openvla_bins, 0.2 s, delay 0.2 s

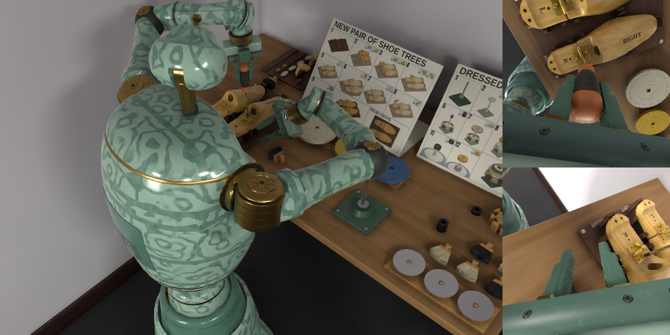R 36 -106 1549, -74 37 57, -30 -93 22, 33. L -22 -281 1560, 6 70 71, 98 -19 11, 29. Base. Camera 1982, -6 -71 -71

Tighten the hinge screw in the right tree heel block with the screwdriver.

128 128 128 128 128 128 76 128 127 127 128 128 128 44 128 128 128
